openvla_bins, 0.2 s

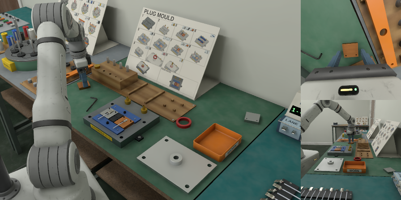R -295 -86 1393, 4 83 56, -37 -51 78, 63. Camera 729, -4 -83 -56

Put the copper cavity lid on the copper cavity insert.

128 136 132 128 128 128 146
